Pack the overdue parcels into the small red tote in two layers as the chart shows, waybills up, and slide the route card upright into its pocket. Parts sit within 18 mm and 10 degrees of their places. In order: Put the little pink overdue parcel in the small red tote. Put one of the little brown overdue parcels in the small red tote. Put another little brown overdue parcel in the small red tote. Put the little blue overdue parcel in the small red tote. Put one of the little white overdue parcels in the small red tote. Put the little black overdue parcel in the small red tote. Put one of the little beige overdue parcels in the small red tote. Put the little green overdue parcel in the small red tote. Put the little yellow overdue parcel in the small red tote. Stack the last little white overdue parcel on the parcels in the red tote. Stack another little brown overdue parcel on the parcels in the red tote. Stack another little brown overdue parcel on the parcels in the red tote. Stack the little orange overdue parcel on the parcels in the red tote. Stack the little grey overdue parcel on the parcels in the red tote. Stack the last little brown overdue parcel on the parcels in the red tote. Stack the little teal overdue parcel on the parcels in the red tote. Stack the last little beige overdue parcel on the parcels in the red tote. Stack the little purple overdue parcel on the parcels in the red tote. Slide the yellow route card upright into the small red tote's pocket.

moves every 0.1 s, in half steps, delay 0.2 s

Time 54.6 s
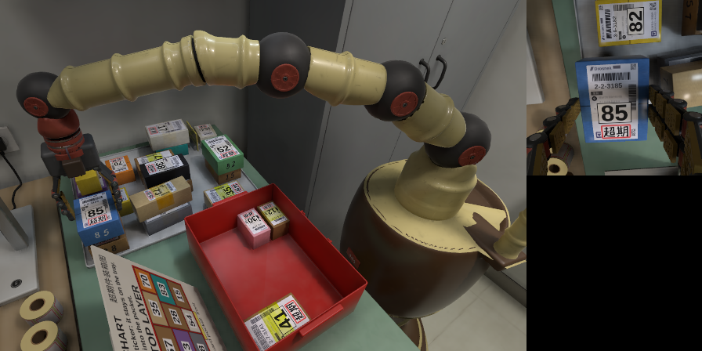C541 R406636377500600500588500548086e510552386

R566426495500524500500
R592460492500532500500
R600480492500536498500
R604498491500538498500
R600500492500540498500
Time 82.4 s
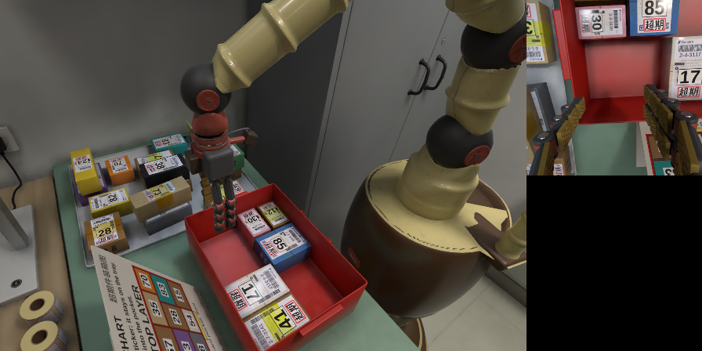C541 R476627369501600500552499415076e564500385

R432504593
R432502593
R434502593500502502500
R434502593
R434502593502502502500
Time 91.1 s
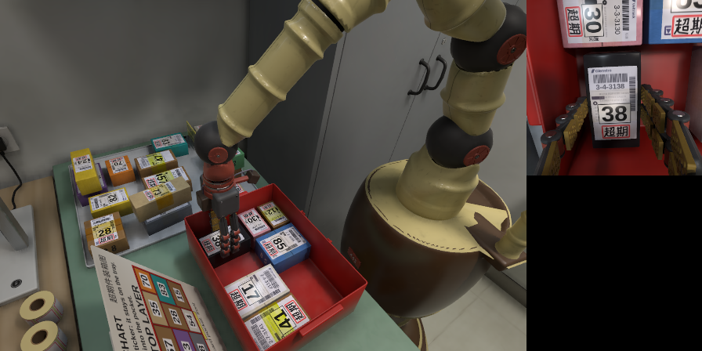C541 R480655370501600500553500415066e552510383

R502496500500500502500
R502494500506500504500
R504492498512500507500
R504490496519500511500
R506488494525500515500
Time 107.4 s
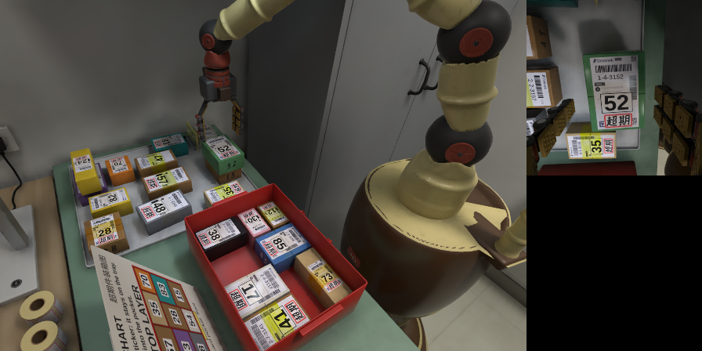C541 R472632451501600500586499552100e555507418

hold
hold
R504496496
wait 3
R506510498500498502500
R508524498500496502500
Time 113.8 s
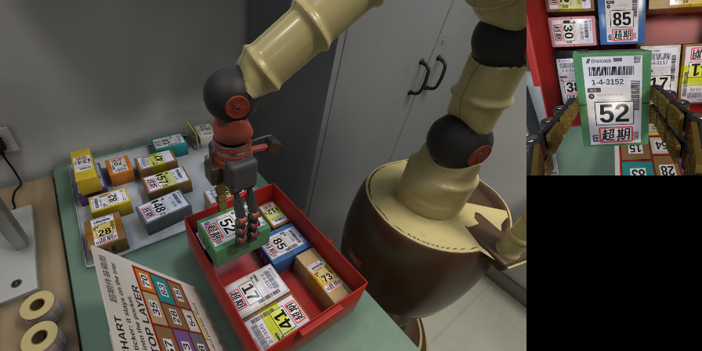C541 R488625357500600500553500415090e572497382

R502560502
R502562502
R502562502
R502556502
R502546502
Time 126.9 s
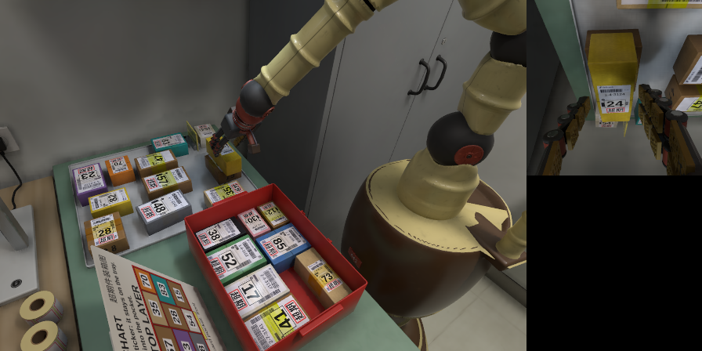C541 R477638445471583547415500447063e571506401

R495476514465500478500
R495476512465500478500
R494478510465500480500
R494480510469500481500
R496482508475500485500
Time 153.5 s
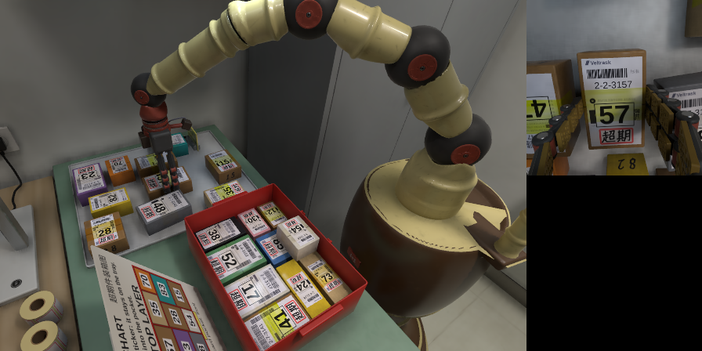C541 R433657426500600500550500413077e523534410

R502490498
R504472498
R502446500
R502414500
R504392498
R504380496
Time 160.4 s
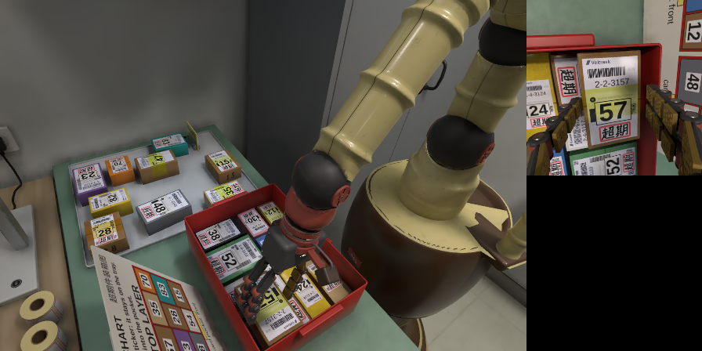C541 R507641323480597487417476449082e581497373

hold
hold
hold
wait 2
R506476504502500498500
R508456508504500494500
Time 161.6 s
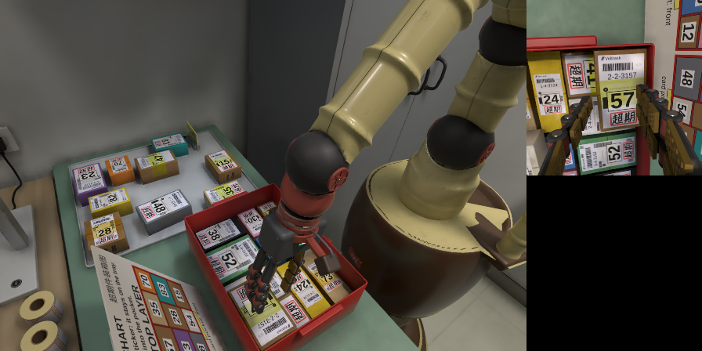C541 R508631324489599493416487448057e582495374

R415494564
R409504570
R409504568502502500500
R409506564
R405506562
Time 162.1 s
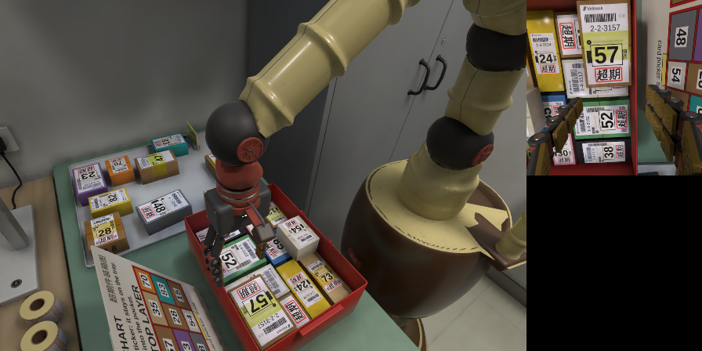C541 R490627337501600500415501448086e568499374

R405506562500502502500
R403504560
R403504558
R400506555
R400506551502502504500
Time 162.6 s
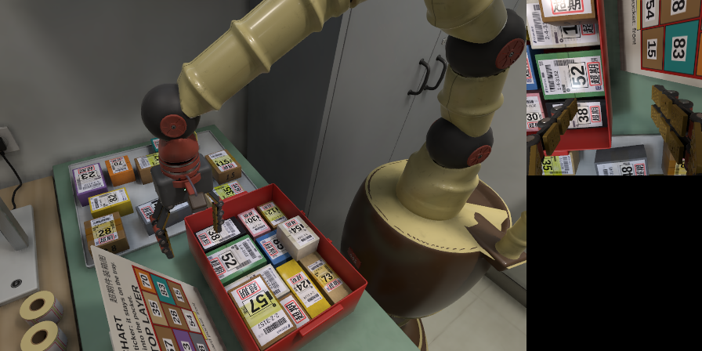C541 R466629352502600500414502450094e552507377

R398506549
R398506547
R398506543500502502500
R398506541
R398506539500502502500
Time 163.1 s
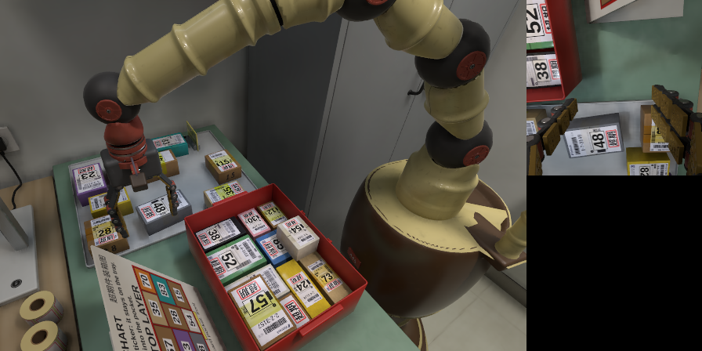C541 R440631365502600500413502450094e534519381

R400510539
R403516534
R425534527
R451552518500502504500
R478552509
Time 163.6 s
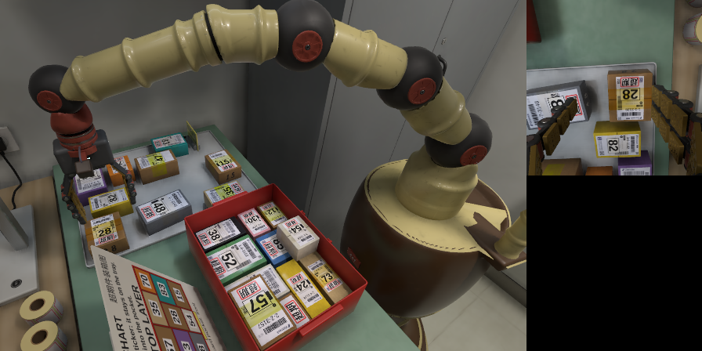C541 R413634375502600500413502451094e515542385

R494538502
R504518498
hold
R504498498
hold
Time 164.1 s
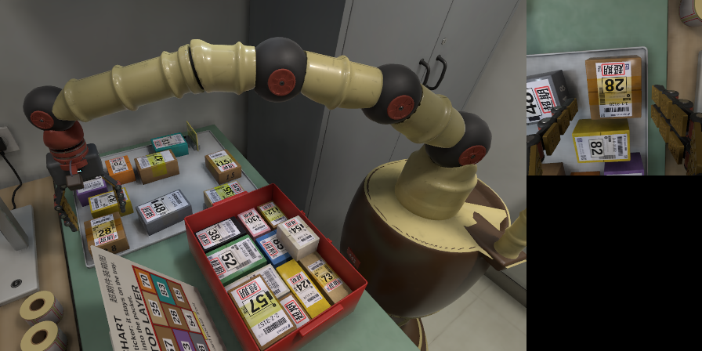C541 R406645377501600500412501452094e509554386

hold
hold
R506496498
R506496496
hold
hold
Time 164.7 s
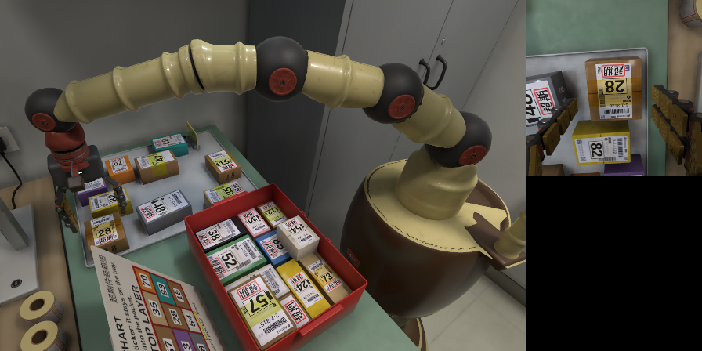C541 R406646377501600500412501452094e509554386

hold
R504512500
R504530500500498500500
R504544500
R502542500500498500484
R502534500500500500500
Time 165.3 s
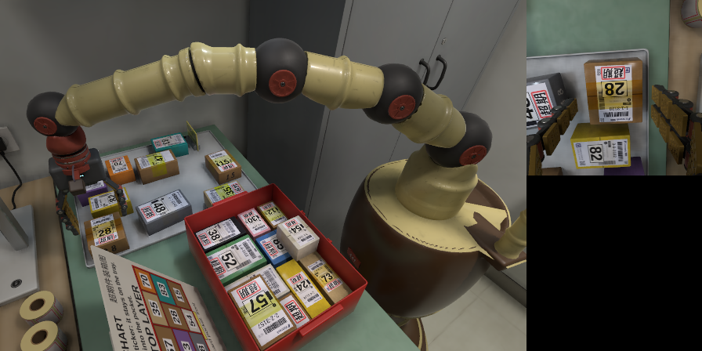C541 R406649377501600500412501452094e509556385

R504524500
R504512500
hold
hold
hold
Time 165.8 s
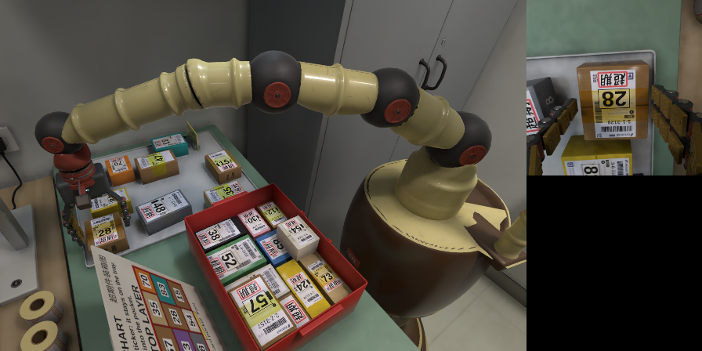C541 R406658377501600500413501451092e507560385

R504496500
hold
R504496500500500500493
R504496500500500500504
hold
hold
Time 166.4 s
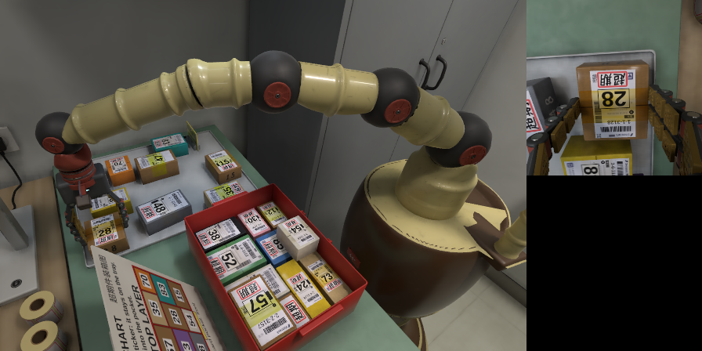C541 R406657377501600500413501451084e507560385

R504472500
R504442500
R502406500
R506388500
R508376498500498500500
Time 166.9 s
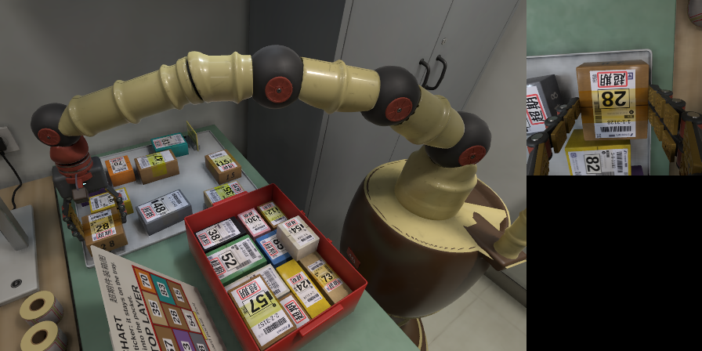C541 R406651377501600500413501451084e508558386

R518382495500494500500
R542404490500482500500
R569434487500470498500
R587464482500462498500
R591484480500460500500
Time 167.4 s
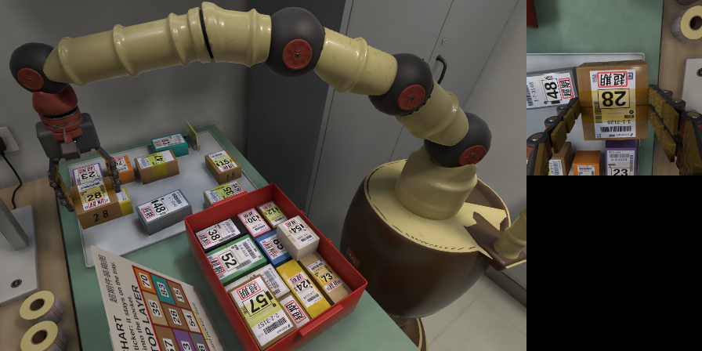C541 R411625376500600500417500444084e514543386

R591498480500460498500
R591500482502460498500
R589500482500460498500
R591498482500460498500
R591496482500460498500
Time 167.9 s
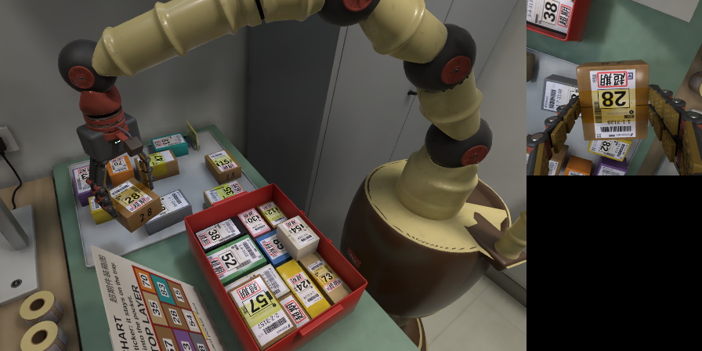C541 R434622371500600500442500419084e531521384

R589496482500460500500
R589498482500460498500
R589498482500460498500
R589500484500460498500
R589498484500460498500
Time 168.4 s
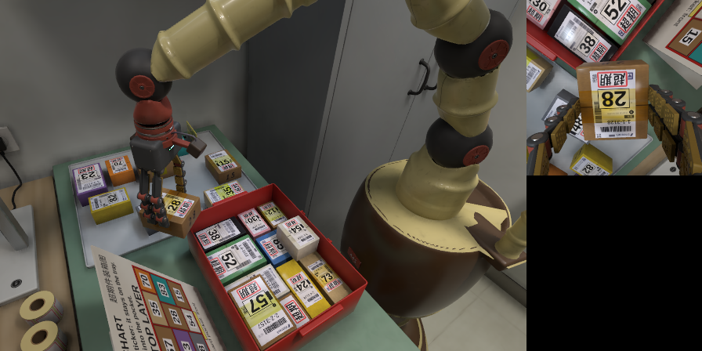C541 R456623366500600500474500403084e548508383

R589498482500460498500
R589498482500460498500
R589498484500460498500
R589498484500460498500
R589498484500460498500
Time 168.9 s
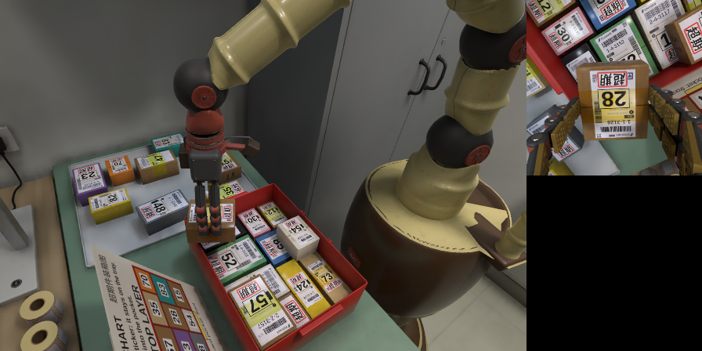C541 R479623362500600501510501401084e564499383

R587498484498460498500
R581500486498464498500
R569498487500468500500
R554498492500476500500
R538498494500484498500
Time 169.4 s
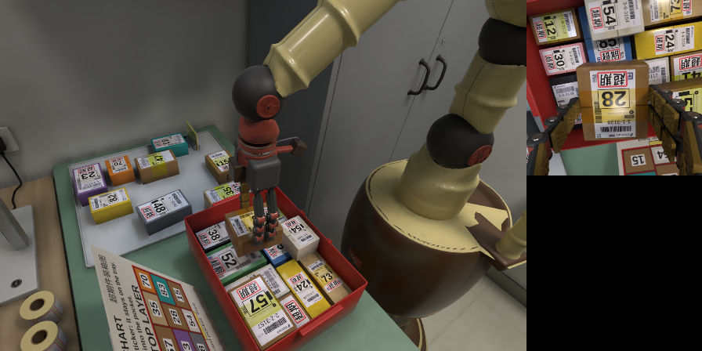C541 R501624357500600500543500410084e580493384

R518498499498492498500
hold
hold
hold
hold
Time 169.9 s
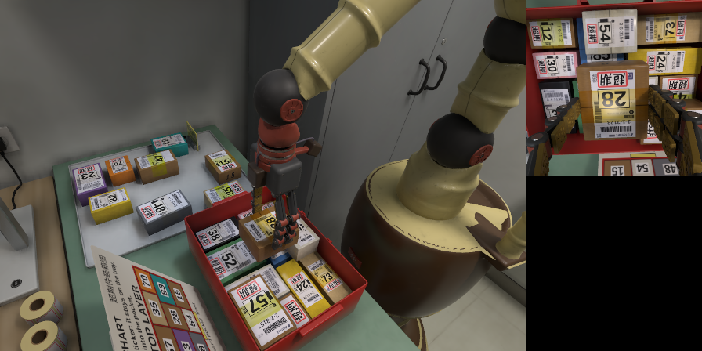C541 R507624356501600500553500415084e586492385

hold
hold
R500496504
hold
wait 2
R502508504
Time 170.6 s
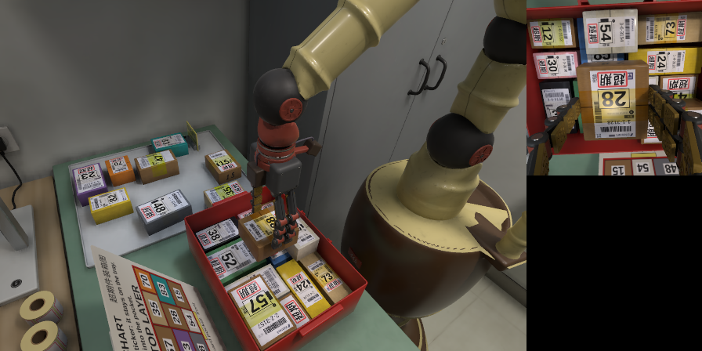C541 R507624356501600500552500415084e586492385

R502522506
R502542506
R502554504
R502558502
R502556502
R502544502
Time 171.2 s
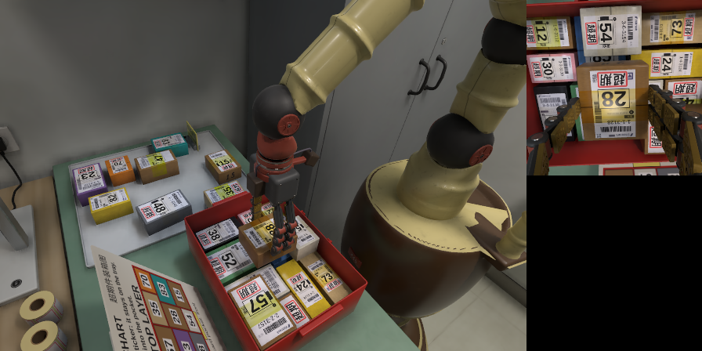C541 R507632357501600500552500415084e581494383

R504534504500500500514
R502516502500500500505
hold
hold
hold
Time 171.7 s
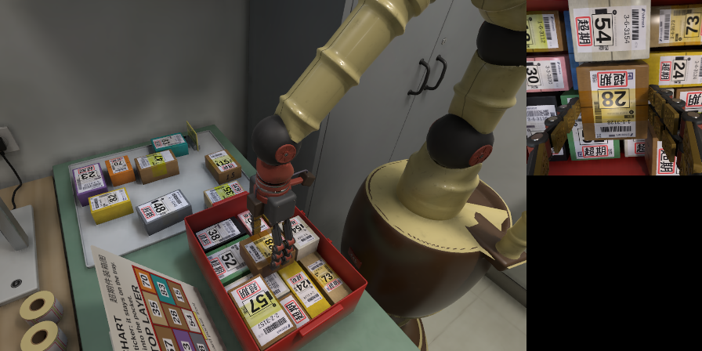C541 R507643357501600500552500415084e575498381

hold
hold
hold
R502472502
R500444504500500500505
R490418510500508500500
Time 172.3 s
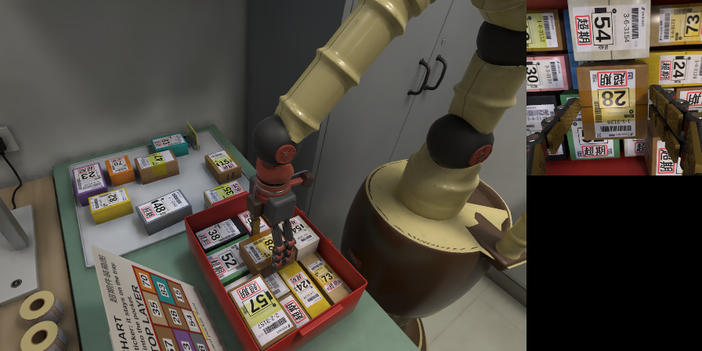C541 R507643357501600500552500415089e575498381

R481416519502516500500
R465440530502528498500
R458476538502536496500
R452500542502540494500
R452502540502540496500
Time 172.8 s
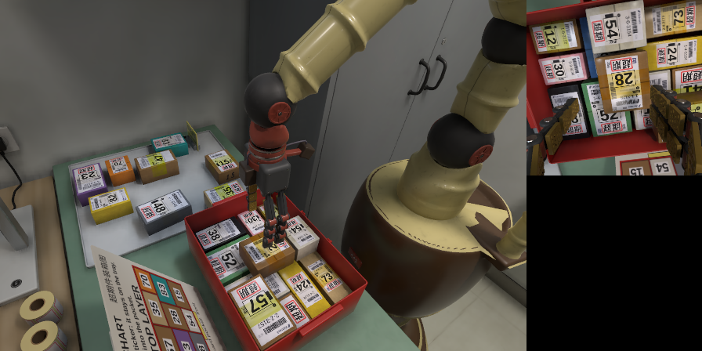C541 R502627361502600501540500408093e581493385

R454500540502542498500
R456498542502542498500
R456498542500540498500
R452500540500540498500
R452500540500540496500
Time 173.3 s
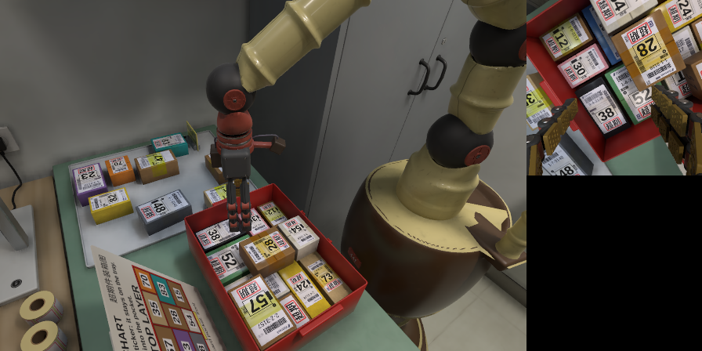C541 R490627371506600500505500400094e571497386

R454500540500540496500
R456500540500540498500
R454500540500540498500
R454498538500538498500
R454500540500538498500
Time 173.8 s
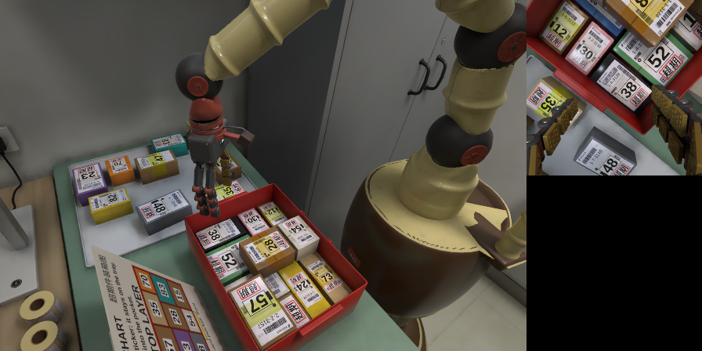C541 R477628380509600497469500405094e560501390

R456500538500540498500
R456500538498540498500
R454498538498540498500
R454500540498540498500
R454500538498540498500
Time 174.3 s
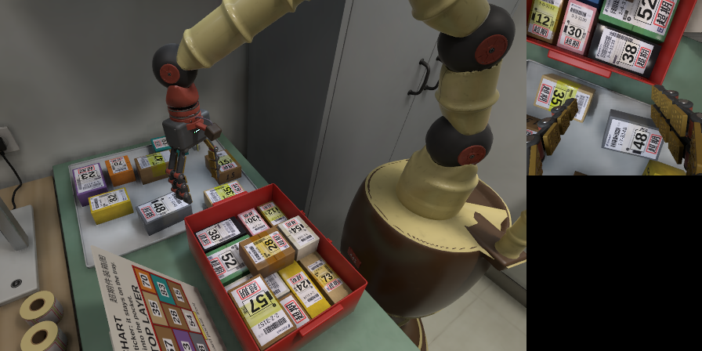C541 R465629390510599493438501422094e550506394

R456500538498540498500
R454498538498540500500
R456500538498540500500
R456498536496540500500
R454498536496540500500
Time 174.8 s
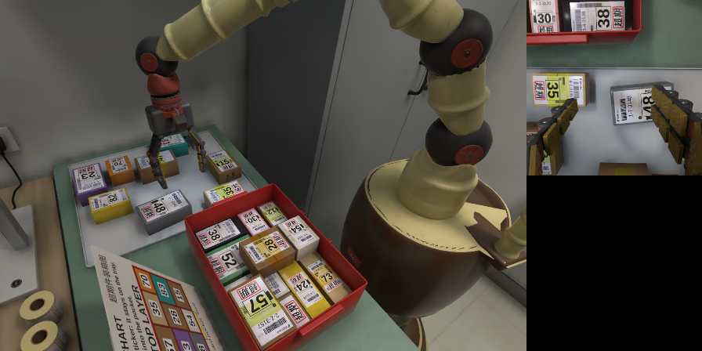C541 R452630400509599487414501449094e541513400

R454498536498540500500
R456500536498540500500
R454498538496540500500
R454498538496540502500
R454500538496540502500
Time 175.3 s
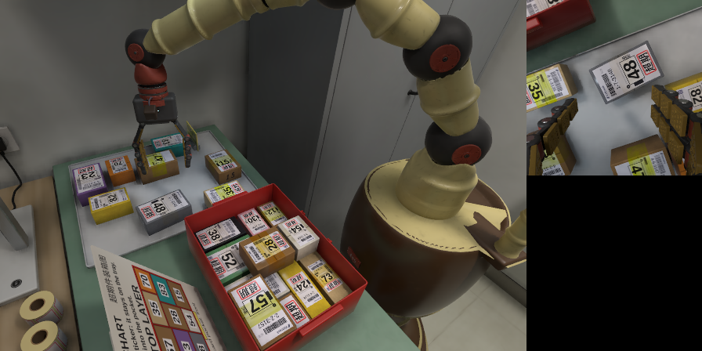C541 R440630410505598482402502482094e534520407

R456498536498540502500
R456498536498540502500
R454498536496540502500
R454500536496540502500
R454500538496540502500
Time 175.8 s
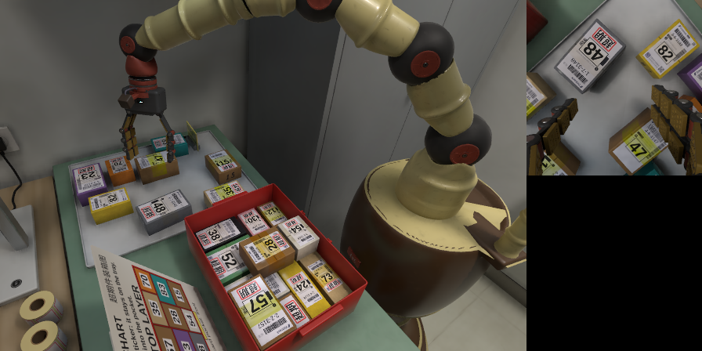C541 R426631421497598479402501522094e526529414

R454498538498540504500
R454496538498540504500
R456498536498540504500
R456500536498540504500
R456500538498540504500
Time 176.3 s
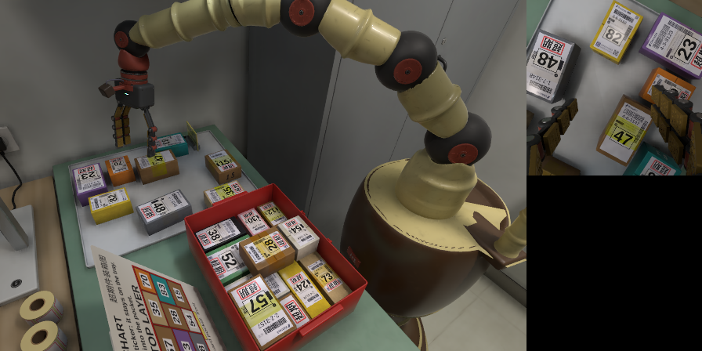C541 R415631430489597479414501551094e522535418

R456498538498540504500
R454500538498540506500
R455506534498538506500
R463528530498532504500
R475550523498524504500
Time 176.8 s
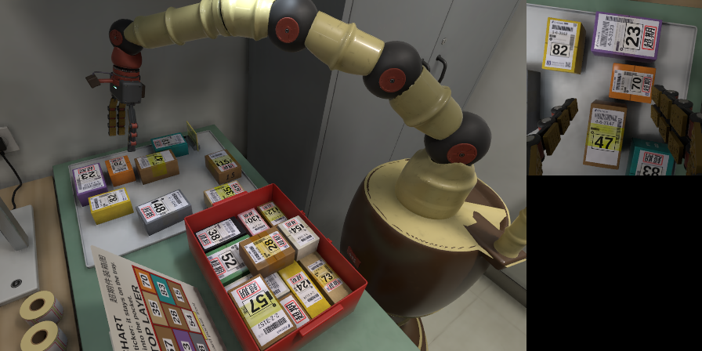C541 R402633440479596483438501578094e517544422

R489556513500514502500
R498540504
R504516498
hold
R504496498
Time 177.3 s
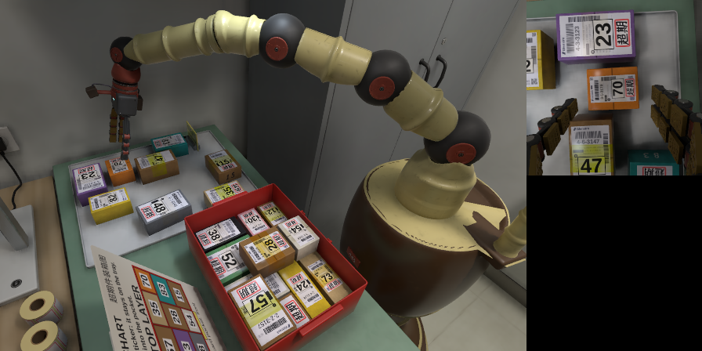C541 R397644444476596485450501587094e513554425

hold
hold
hold
R506494496
hold
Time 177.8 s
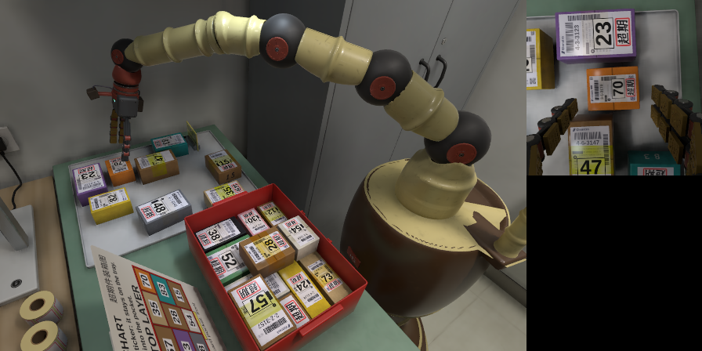C541 R397644444476596485450500587094e513554424

hold
R504496498
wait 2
R498514496500500502500
R494534492
R490550490
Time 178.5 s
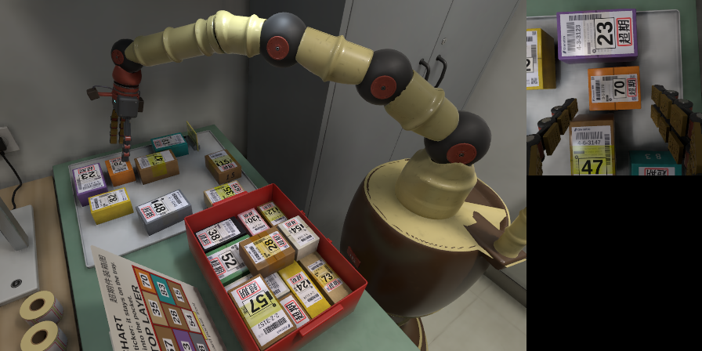C541 R397644444476596485450500587094e513553424

R488548491500500500484
R492540492
R496530492
R500514496
hold
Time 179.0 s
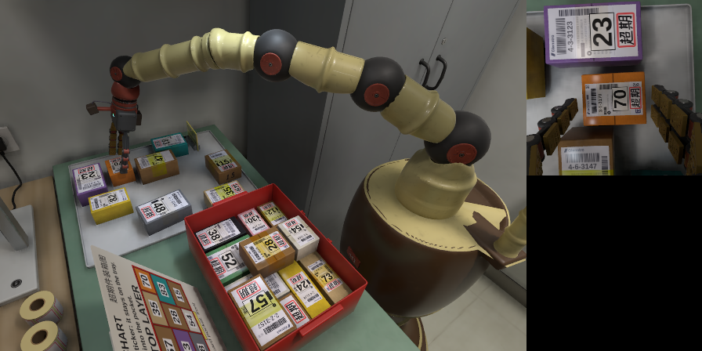C541 R394655442476596485450501586094e510562424

hold
R504496498
hold
R504496498500500502493
R504496498500500502504
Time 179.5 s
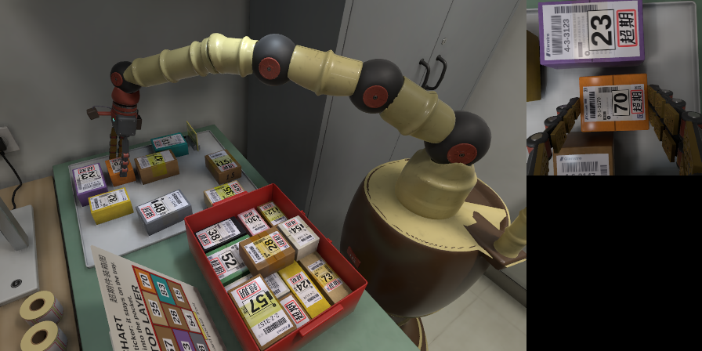C541 R394658442475596485450500587084e509564424

hold
hold
R504472498
R504444498
R504406498
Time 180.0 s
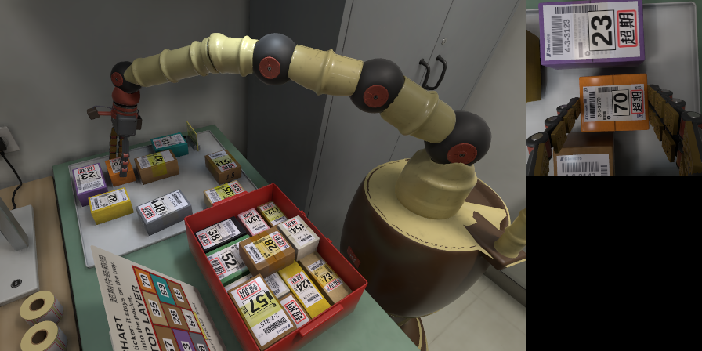C541 R394658442475596485450500586083e510564424

R506388498
R506378498500498498500
R508382494500494498500
R517404483500482500500
R531430471500468500500
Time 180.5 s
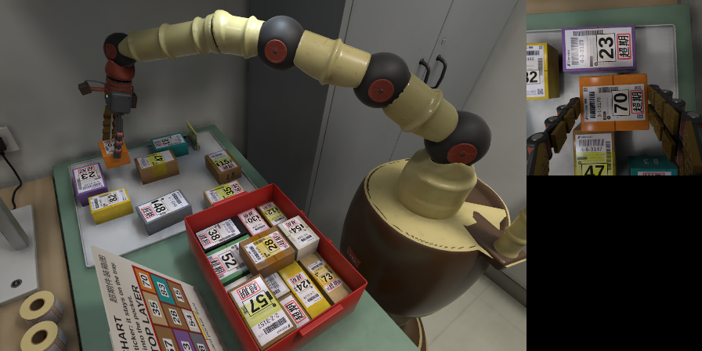C541 R394637441475596485450500586083e512554423

R540462464500462500500
R540482462500460500500
R540498462500460498500
R538498464500460498500
R538498464500460498500
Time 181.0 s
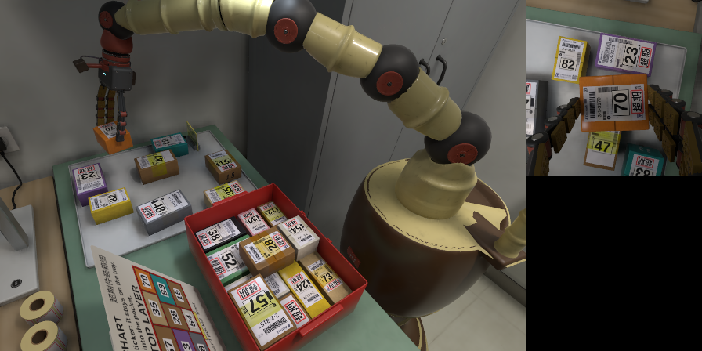C541 R400622435479596480429499571083e516544421

R538496464500460500500
R540496464500460500500
R540496464500460500500
R540498464500460498500
R538498464500460498500
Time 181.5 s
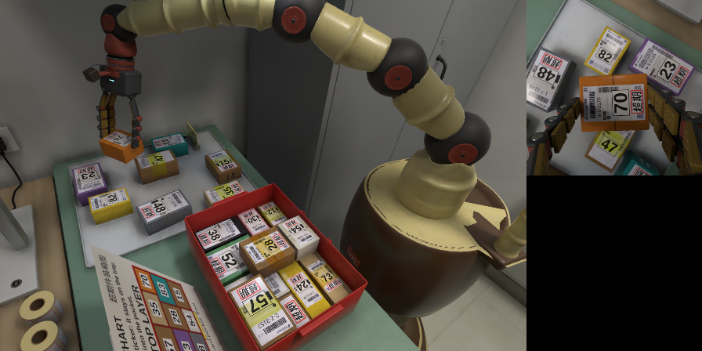C541 R409622426487596474409499541083e519538418

R538498464500460498500
R538496464500460500500
R538496464500460500500
R540498464500460498500
R538496464500460498500
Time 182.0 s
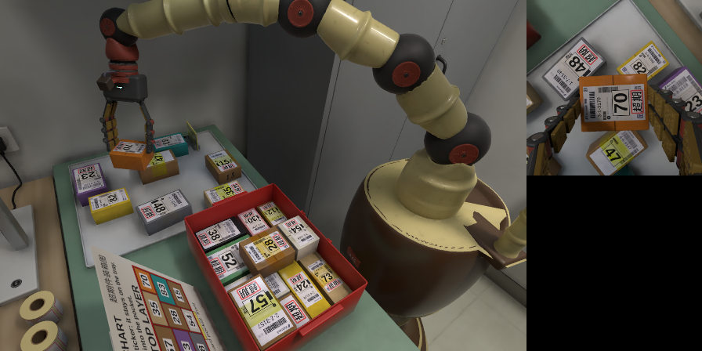C541 R418623417498596471400500507083e521534415

R538498464500460498500
R539498466500460500500
R538498464500460500500
R538496464500460500500
R538496464500460498500
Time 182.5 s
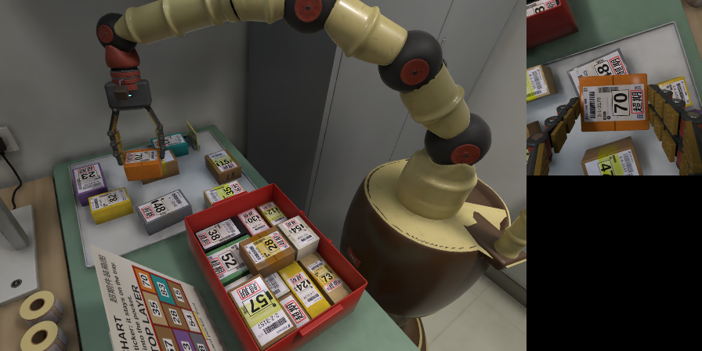C541 R428623408509596472404500471083e523531410

R539496466500460498500
R539498466500460500500
R539498466500460500500
R538496464500460500500
R538498464500460498500
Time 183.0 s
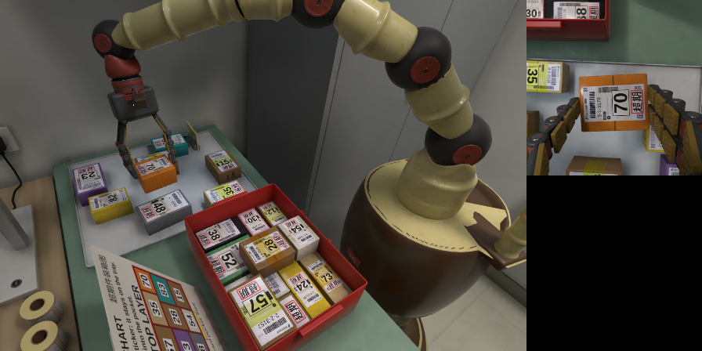C541 R437624400518596477421500439083e525527404

R536496464500462500500
R539498466500462500500
R539496466500460500500
R538498464500460498500
R536496464500460498500
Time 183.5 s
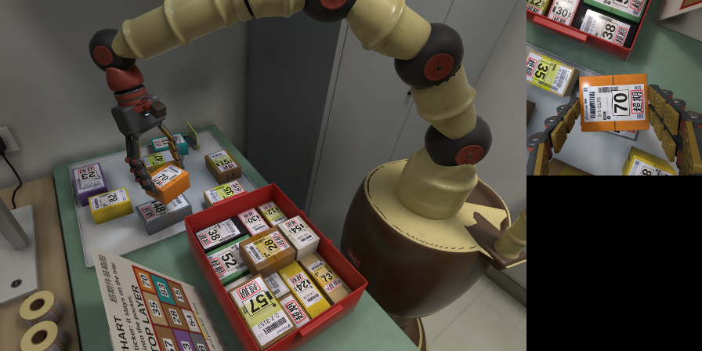C541 R447624390525596485449500414083e530522397

R538498464500460500500
R539498466500460500500
R539498466500460500500
R537496466500460500500
R535496466500460500500
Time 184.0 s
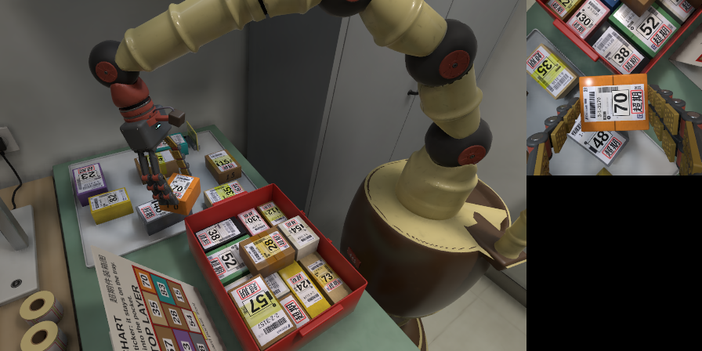C541 R455624382529596494480500402083e533519391

R537498466500460500500
R536498464500462500500
R539498466500462500500
R537496466500460500500
R537498468500462498500
